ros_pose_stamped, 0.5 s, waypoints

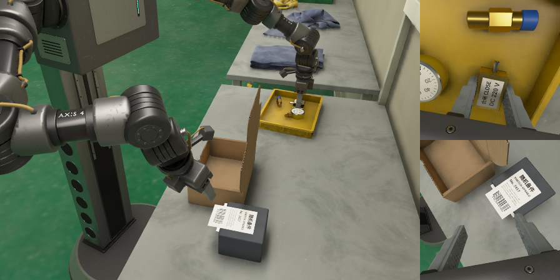R 524 -250 199, 6 46 -89, 99 -14 -1, 69. L 532 596 20, 0 0 -100, -17 99 0, 36. Base. Camera 841 -770 750, -40 72 -57, 88 48 0
right_pose: {position: {x: 0.5236, y: -0.2505, z: 0.1990}, orientation: {x: -0.735, y: -0.635, z: -0.179, w: 0.159}}
right_gripper: {position: 0.0692}
left_pose: {position: {x: 0.5316, y: 0.5959, z: 0.0201}, orientation: {x: 0.083, y: -0.997, z: 0.000, w: 0.001}}
left_gripper: {position: 0.0355}
base: {forward: 0.0000, left: 0.0000, turn_left: 0.000}

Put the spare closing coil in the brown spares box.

left_pose: {position: {x: 0.5252, y: 0.5804, z: 0.1047}, orientation: {x: 0.107, y: -0.994, z: -0.002, w: 0.000}}
left_gripper: {position: 0.0260}
base: {forward: 0.0001, left: 0.0000, turn_left: 0.000}
